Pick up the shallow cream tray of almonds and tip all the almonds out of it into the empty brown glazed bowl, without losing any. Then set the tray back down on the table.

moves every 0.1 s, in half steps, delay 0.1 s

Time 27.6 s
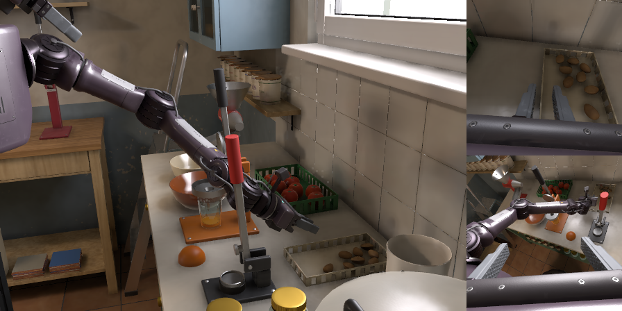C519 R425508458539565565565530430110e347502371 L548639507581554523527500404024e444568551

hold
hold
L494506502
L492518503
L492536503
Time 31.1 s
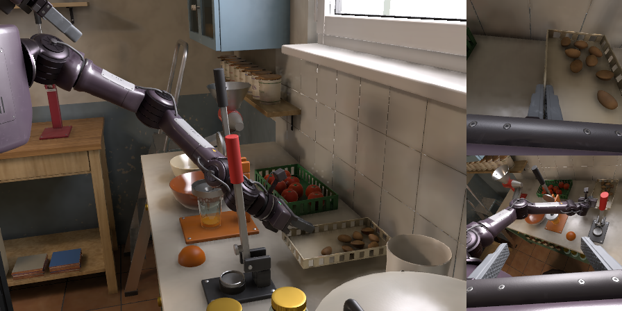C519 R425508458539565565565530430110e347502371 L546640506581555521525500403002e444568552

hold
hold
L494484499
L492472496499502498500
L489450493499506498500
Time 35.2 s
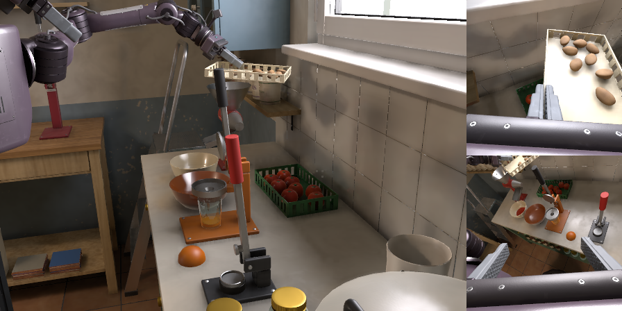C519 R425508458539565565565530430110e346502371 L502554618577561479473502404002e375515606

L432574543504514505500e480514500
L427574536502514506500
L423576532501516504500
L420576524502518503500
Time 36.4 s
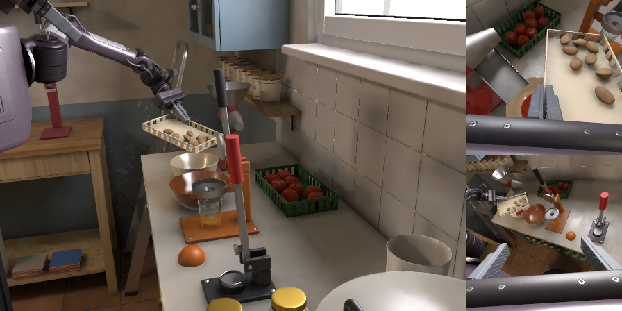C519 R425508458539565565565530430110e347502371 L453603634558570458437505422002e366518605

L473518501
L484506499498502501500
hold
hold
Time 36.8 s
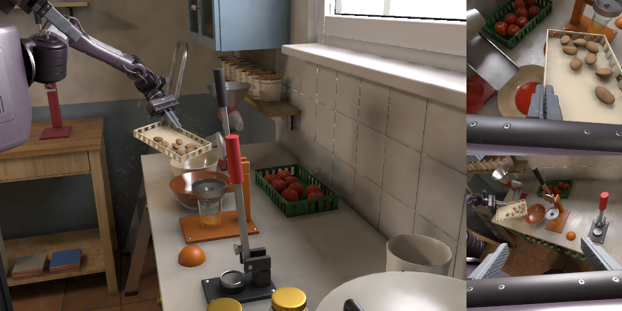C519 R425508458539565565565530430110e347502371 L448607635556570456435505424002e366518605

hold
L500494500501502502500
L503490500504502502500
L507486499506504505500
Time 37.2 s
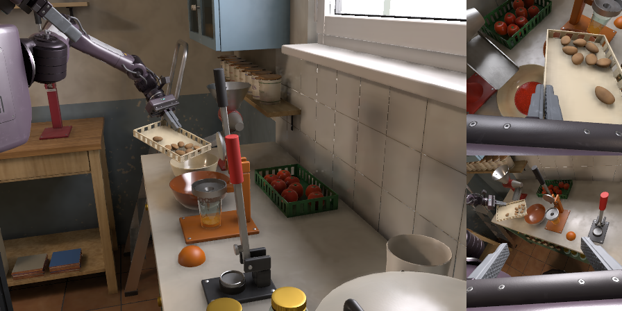C519 R425508458539565565565530430110e347502371 L448606635555571456434504425002e367518605

L509482498511506507500e517480499
L512480496512506509500e519476498
L510480497513506510500e523474497
L512482499513508510500
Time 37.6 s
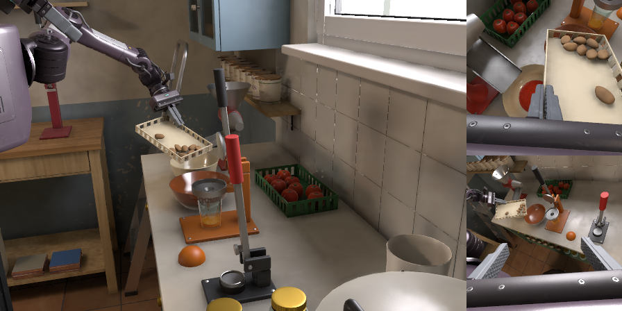C519 R425508458539565565565530430110e347502371 L451604635550577460431507428002e369513605

L513484497513508507500
L514484495513506507500
L515484493515508509500
L517482492516510511500
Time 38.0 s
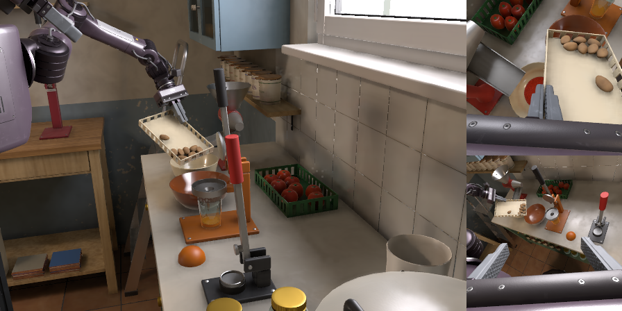C519 R425508458539566565565530430110e347502371 L455600634541585467426510433002e376505603

L521480491517510509500
L529478485521512511500
L533478480525516513500
L533480474528518514500
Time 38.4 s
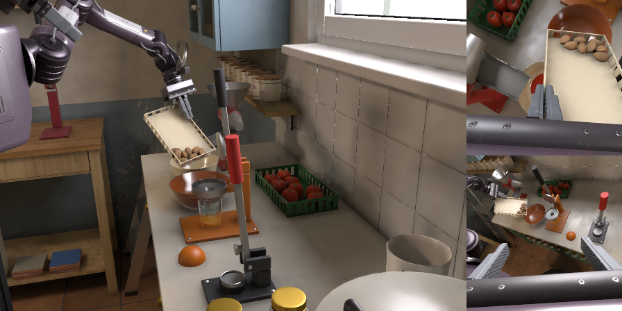C519 R425508458539566565565530430110e346502371 L461596632530593479419513443002e384497600

L534480471529518511500
L534478469529520511500
L534480466530520510500
L531484461529520508500e538480481
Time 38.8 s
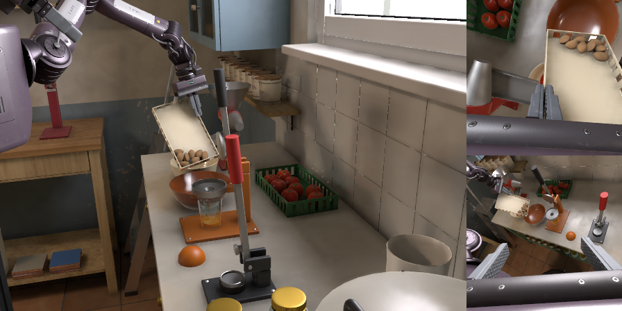C519 R425508458539566565565530430110e346502371 L468593626521598495411517457002e391491596

L528486458529520508500e534484481
L529486455529520505500
L526488452529520505500
L520490451529520505500
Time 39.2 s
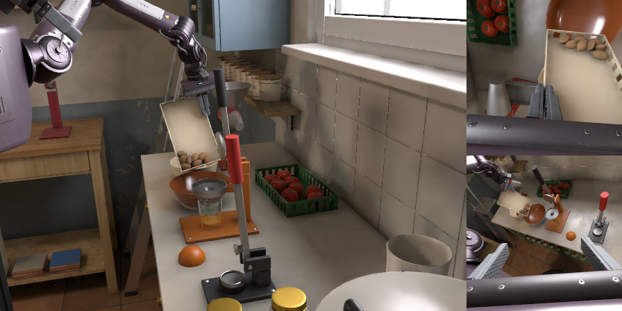C519 R425508458539566565565530430110e346502371 L476591617516598515405520475002e398486591

L515492451528520504500
L512494450527520502500
L509498450526520500500
L506500449526520498500
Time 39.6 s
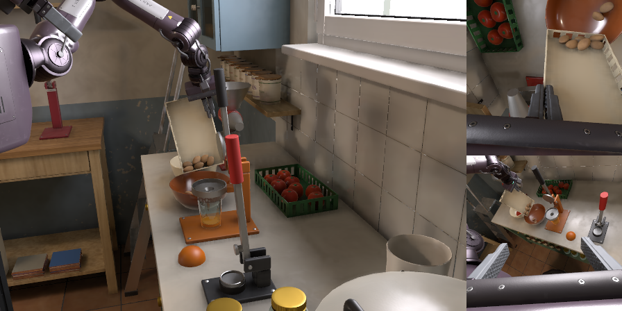C519 R425508458539566565565530430110e346502371 L480589605518591536402521497002e406482585

L504502449526522498500
L498502448526522498500
L495502448526520498500
L492502451525520496500
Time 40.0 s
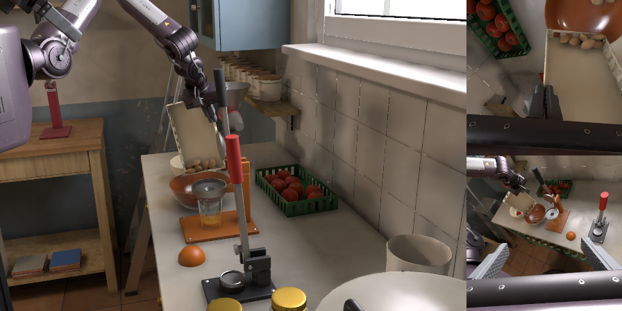C519 R425508458539566565565530430110e347502371 L481590594528582550404521518002e413482580

L488502451525522496500
L485502451525522493500
L480502452525522493500
L477504454524522492500
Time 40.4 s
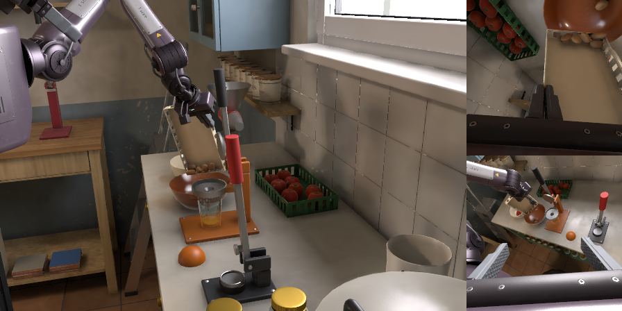C519 R425508458539566565565530430110e347502371 L479591583540570559410520537002e423483574

L476506456523522490500
L471508459523520490500
L470508465520520490500e578536414
L478508474514516492500e562528414
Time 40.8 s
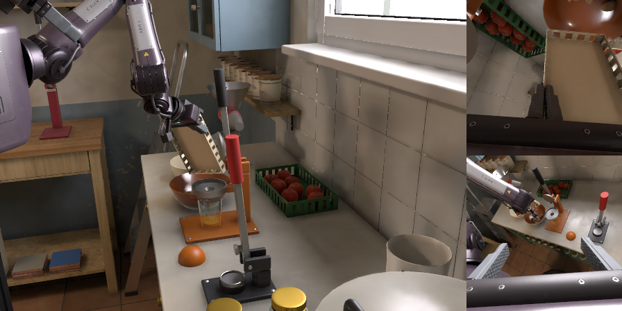C519 R425508458539566565565530430110e347502371 L475593575553558562417519553002e434487566

L485506484509508495500e541518433
L489502493504504499500
L493498501
hold
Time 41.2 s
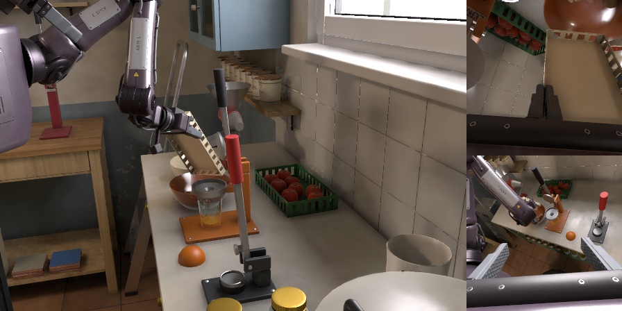C519 R425508457539565565565530430110e347502371 L472594571561551561423518561002e443491553

hold
hold
hold
L498498497502500499500
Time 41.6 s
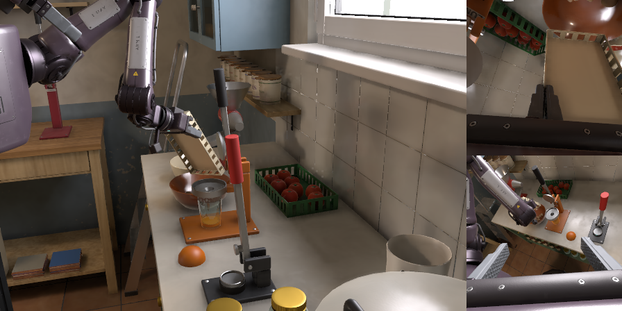C519 R425508458539565565565530430110e347502371 L472594571561551561423518561002e443491553

hold
L497498500
hold
hold
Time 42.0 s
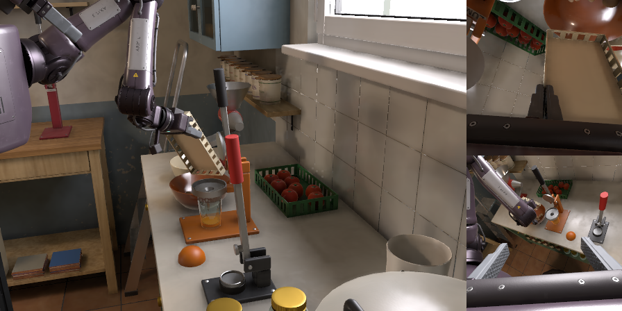C519 R425508457539565565565530430110e347502371 L472594571561550561423518561002e443491552

hold
L501492504498496501500
L503484510497490502500
L508472524490484503500
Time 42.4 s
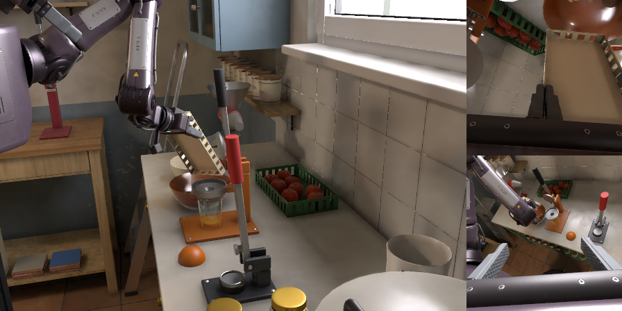C519 R425508458539565565565530430110e347502371 L472594572560551562422518560002e442491553

L514462535485478504500
L519456544482474506500
L519452551479472506500
L520452555475474504500
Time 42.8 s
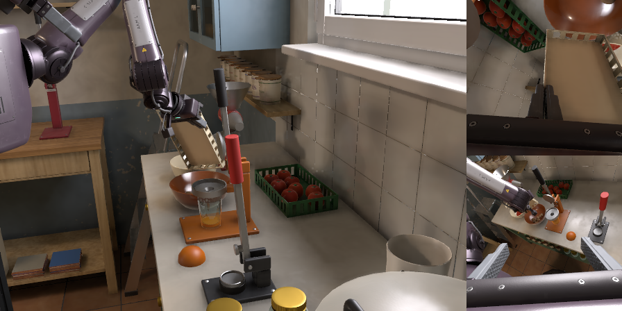C519 R424508458539565565565530431110e347502371 L476586580545561564412521542002e422480572

L518454557474476502500e419496562
L514456557474476502500e429506555
L511462560471478502500e441506538
L508466559472480499500e448518540
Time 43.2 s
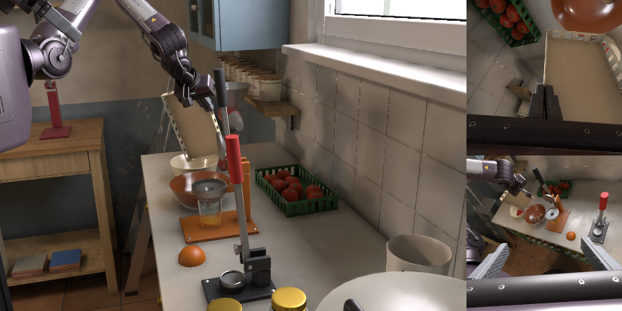C519 R425508458539565565565530431110e347502371 L480578591533574559406524523002e409480581

L504470555470480498500e456526541
L498478552469482499500
L495484549468484497500
L489490544468484497500
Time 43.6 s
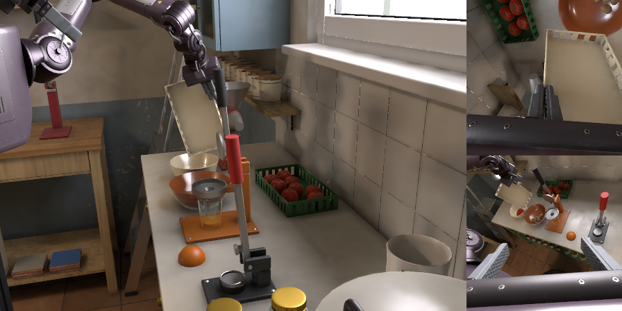C519 R425508458539565565565530431110e347502371 L482572605525588541404528500002e395484591

L485496539468486494500
L481500535468486494500
L477504533468486494500
L475508527467488493500
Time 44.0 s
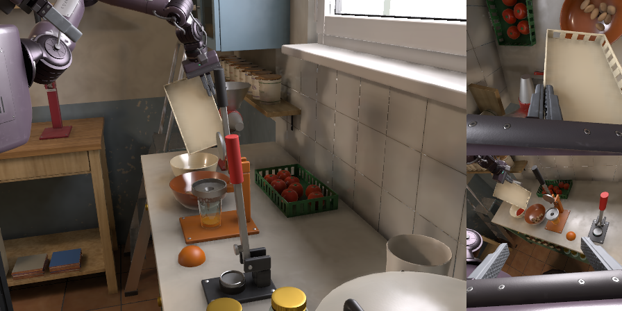C519 R425508458539565565565530431110e346502371 L479572614525595520406528482002e388488595

L476512521465488491500
L478512517465488491500
L478512514467488493500e480522513
L482512509467488490500e480524513
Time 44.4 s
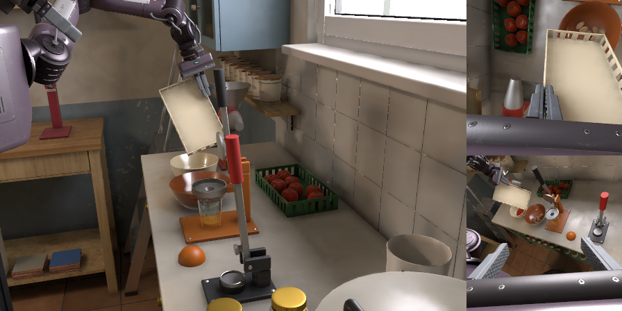C519 R425508458539565565565530431110e346502371 L475575619530595497410527466002e382494598

L486510505467488490500
L494506502469488489500
L500502500473488491500
L503498498479490493500
